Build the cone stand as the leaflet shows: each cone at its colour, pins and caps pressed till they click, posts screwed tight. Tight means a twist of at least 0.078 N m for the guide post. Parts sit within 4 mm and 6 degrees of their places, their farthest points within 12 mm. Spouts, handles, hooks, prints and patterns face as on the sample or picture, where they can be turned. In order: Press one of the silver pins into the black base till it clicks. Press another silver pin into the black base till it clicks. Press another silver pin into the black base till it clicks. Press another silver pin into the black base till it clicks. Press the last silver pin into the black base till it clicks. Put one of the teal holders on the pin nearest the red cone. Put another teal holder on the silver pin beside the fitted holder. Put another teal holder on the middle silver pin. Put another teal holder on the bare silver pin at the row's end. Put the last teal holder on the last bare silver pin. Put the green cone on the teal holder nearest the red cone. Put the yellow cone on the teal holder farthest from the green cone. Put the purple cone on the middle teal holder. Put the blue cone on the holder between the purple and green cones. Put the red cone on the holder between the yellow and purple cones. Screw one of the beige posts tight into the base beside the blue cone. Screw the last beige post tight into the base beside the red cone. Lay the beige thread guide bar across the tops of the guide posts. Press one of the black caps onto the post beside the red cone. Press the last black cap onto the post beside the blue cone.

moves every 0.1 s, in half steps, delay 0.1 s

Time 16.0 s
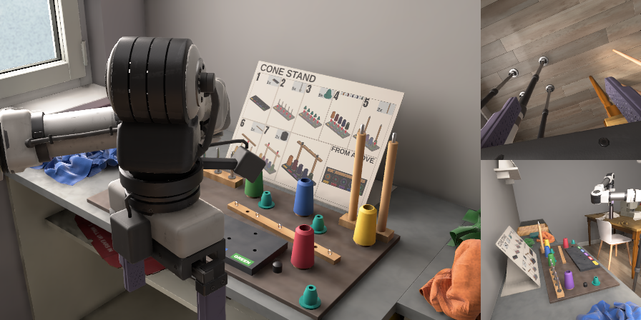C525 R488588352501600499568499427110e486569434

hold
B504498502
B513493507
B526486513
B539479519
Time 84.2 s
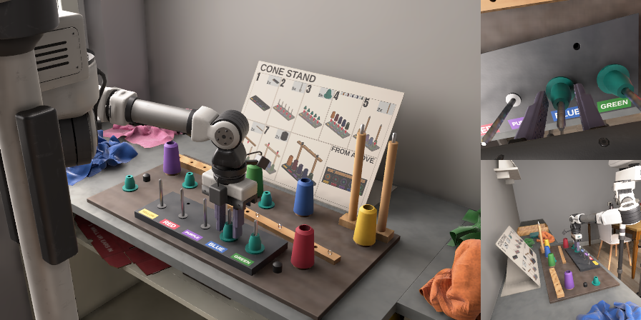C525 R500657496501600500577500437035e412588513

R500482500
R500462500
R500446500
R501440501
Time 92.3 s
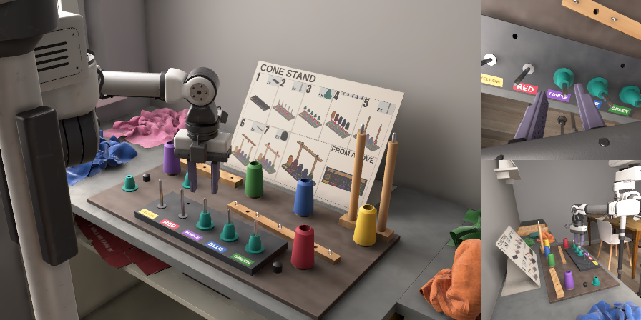C525 R486639511501600501598499480036e396580507

R477520598500512500500e494510495
R478526603500512500500e497512497
R476528605500512500500
R475530603500512500500
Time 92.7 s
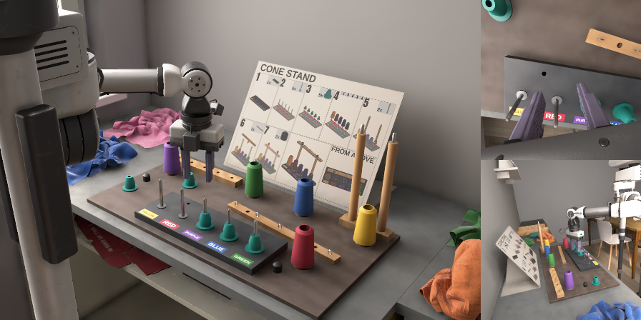C525 R482643532501600500596500472042e394581506

R475530603503512500500
R478528603503512500500
R479526599501512501500
R482524586500510500500
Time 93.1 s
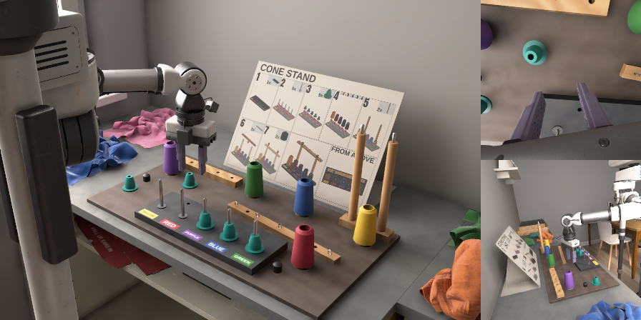C525 R476648553500600500593500463042e397582508

R485518565501508499500
R492510539
R495504517501502501500
hold
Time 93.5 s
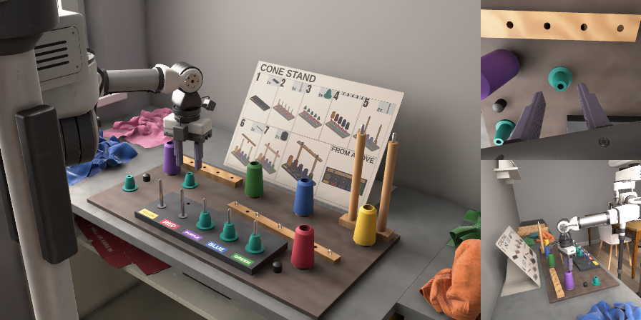C525 R474652565501600500591499459042e402583510

R500500500
hold
R500506500
R500518500
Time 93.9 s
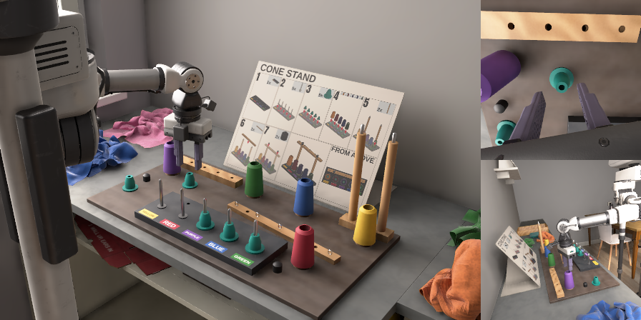C525 R474652565500600501591500459042e402583510

R501532499
R501540499
R500540500
R500532500e503524497
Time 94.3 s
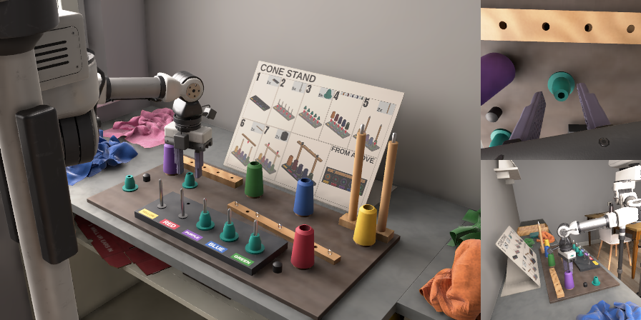C525 R474658565500600500591500459042e403586510

R500520500
R500510500
hold
hold
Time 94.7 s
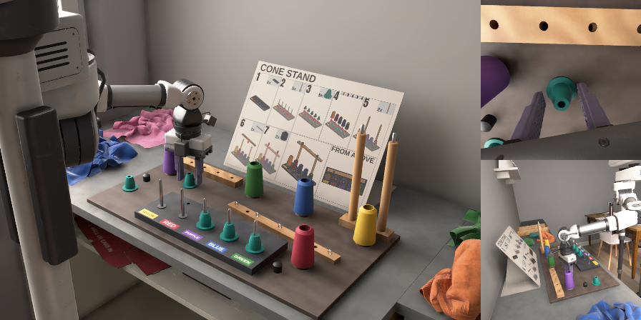C525 R474662565500600501591500459042e404589509

R500500500500500500478
hold
hold
hold
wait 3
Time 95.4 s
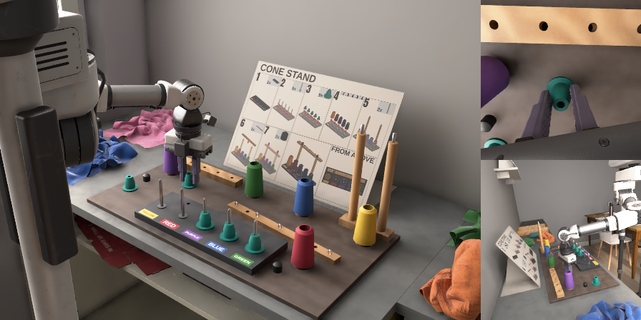C525 R474662565500600501591500459025e404589509

R500500500500500500495
R499490499
R498472496
R493454483
R486440461
R475436438
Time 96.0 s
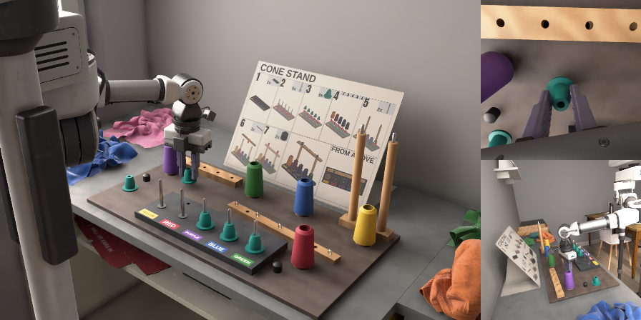C525 R473657564500600501591500459025e402586509

R470438422
R467446414
R467448411e435478458
R468450413e441482458
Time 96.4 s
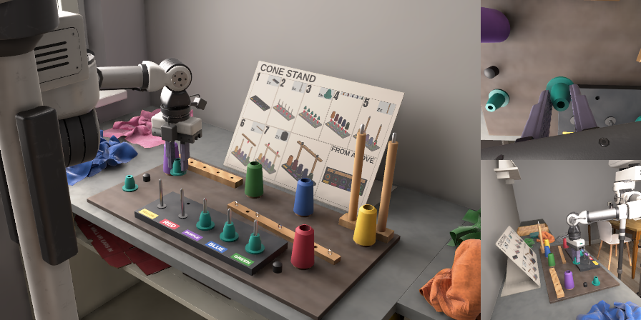C525 R468645549500600501591500459025e389580503

R470454417
R475472432
R483496456
R492510476
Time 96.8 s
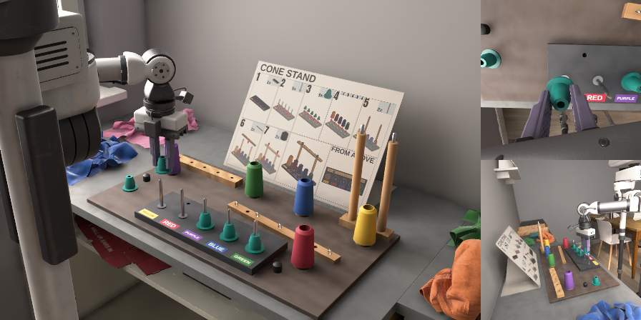C525 R461636532500600501591500459025e379576495

R498510490
hold
hold
hold
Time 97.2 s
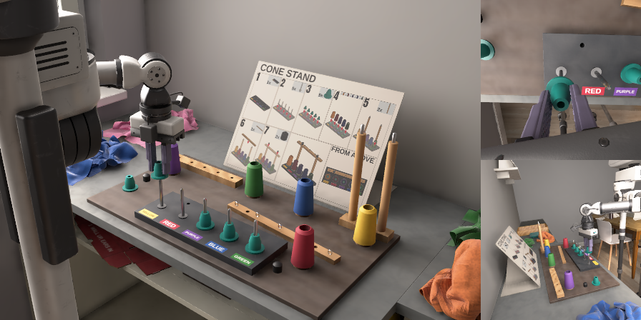C525 R460637529500600501591500459025e377576493

R499512501
R500526500
R500546500
R500558500
R500566500
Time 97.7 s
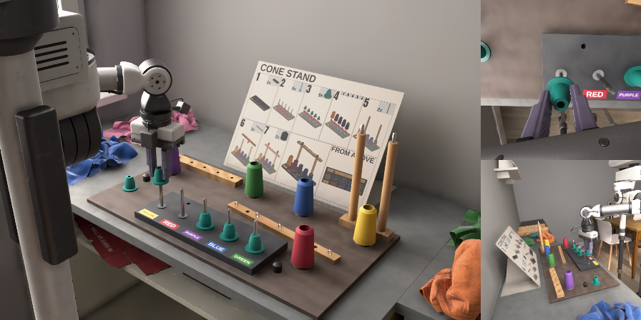C525 R460642529500600501591500459025e377579493

R500564500e503536497
R500550500e503532497
R500532500
R500516500
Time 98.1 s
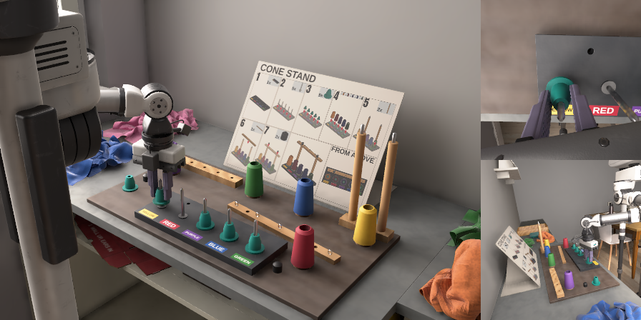C525 R460655529500600500591500459025e378586493

hold
hold
R500500500500500500511
hold
hold
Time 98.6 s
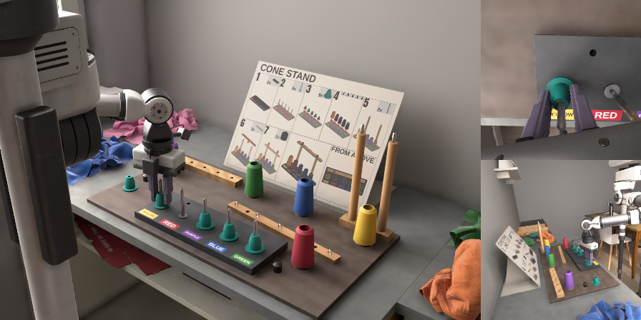C525 R460657529500600501591500459025e378587493

hold
R500496500
R500480500
R500460500
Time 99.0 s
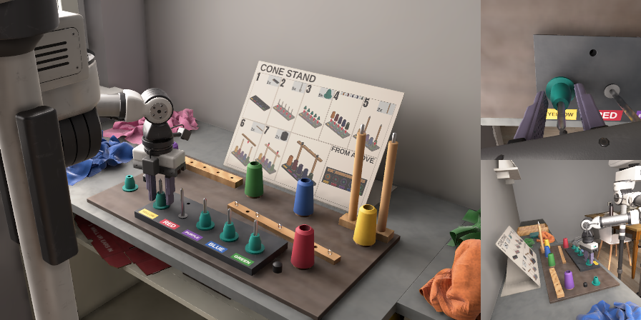C525 R460657529500600501591500459036e378586493

R500442500
R499434501500500500506
R493436507
R486448519
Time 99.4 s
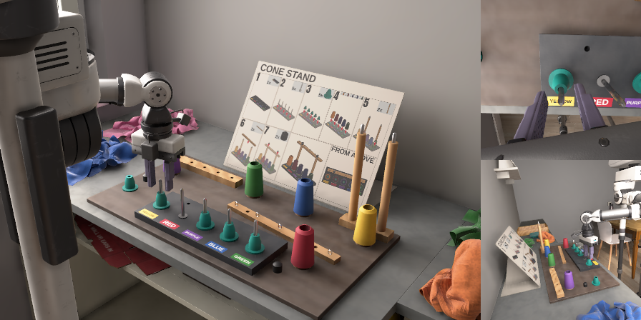C525 R460646529500600501591500459036e377580493

R467478543e490496491
R450508565
R439532577
R434540583
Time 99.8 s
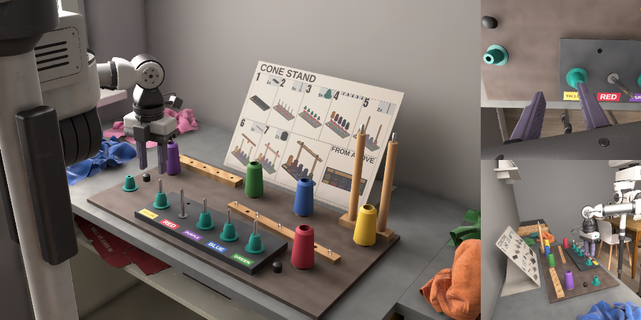C525 R454641537500600501591500459042e376578492

R434542583
R438540579
R451532564
R466522544
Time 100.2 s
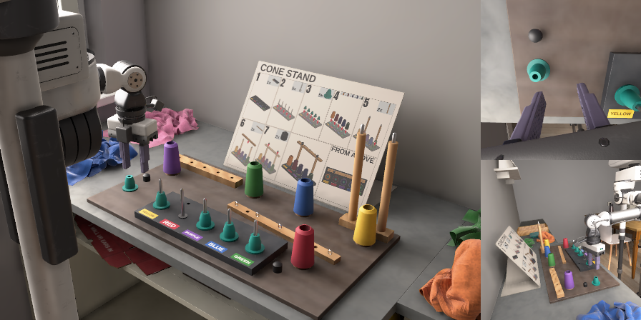C525 R441649554500600500591500459042e376581492

R483512522
hold
R500500500
hold
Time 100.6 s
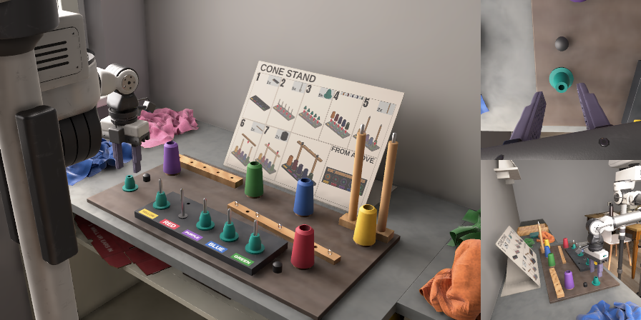C525 R436652560500600500591500459042e377582492

R500502500
R500512500
R500524500
R500536500
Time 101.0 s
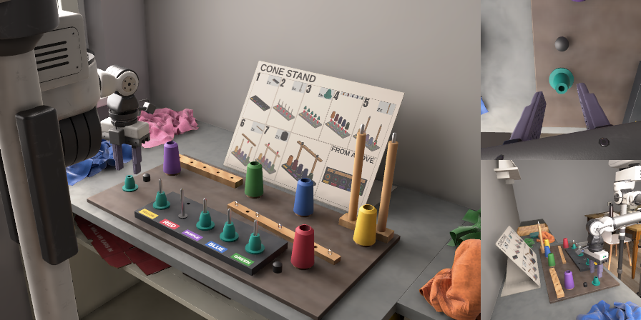C525 R436654560500600501591500459042e377583492

R500542500
R500538500e504526498
R500528500
R500514500
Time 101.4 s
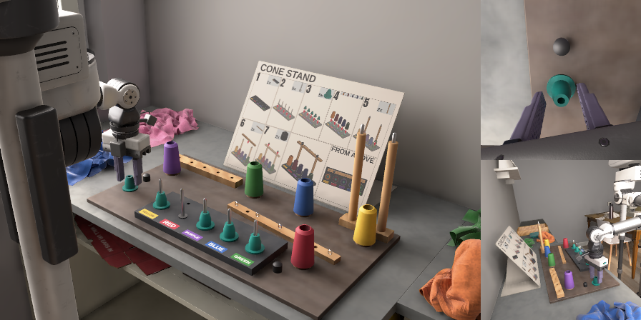C525 R436661560500600500591500459042e378587492

hold
hold
R500500500500500500479
hold
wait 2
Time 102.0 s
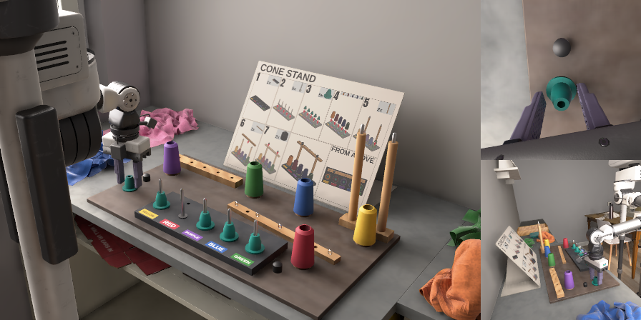C525 R436662560500600501591500459042e378588492

hold
hold
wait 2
R500496500500500500495
R500482500
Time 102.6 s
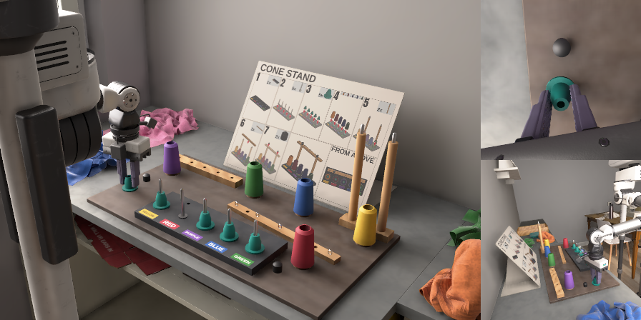C525 R436662560500600501591500459025e378588492

R503462497
R513438485
R525424472
R541424454
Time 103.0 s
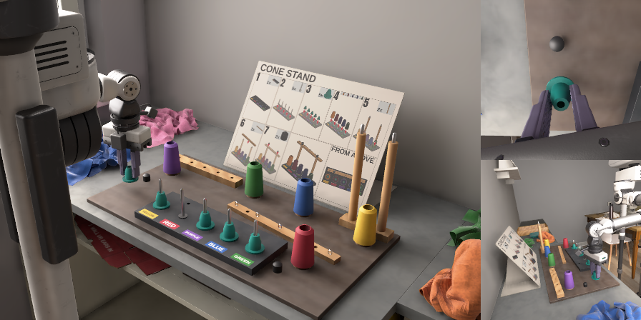C525 R438653558500600501591500459025e377584492

R552436442
R561452431e500484500
R567464425
R569470425
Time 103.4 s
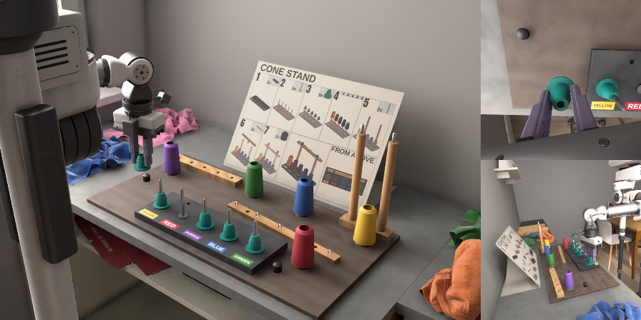C525 R449641546500600501591501459025e376578492

R569472425
R569474422
R568476424
R564484428
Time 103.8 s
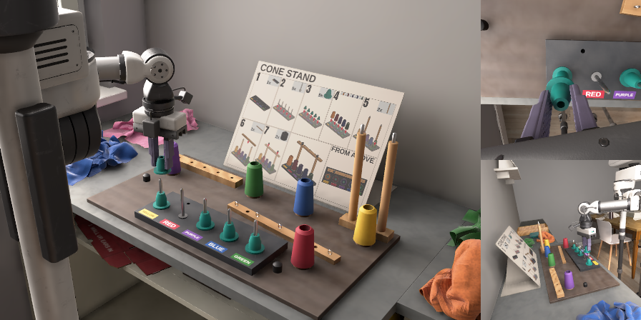C525 R463635530500600501591501459025e379575495

R555496439e525506523
R537514458
R520526478
R507520493
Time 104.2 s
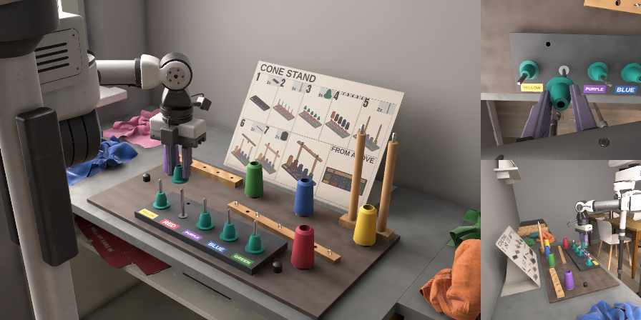C525 R473635519500600501591500459025e384575500

hold
hold
hold
R501514501
R501528501
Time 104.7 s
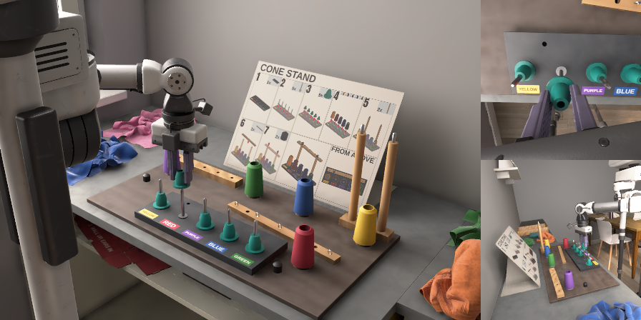C525 R474637518500600501591500459025e385577500

R501546499
R499556499
R500564500
R500564500e503536497
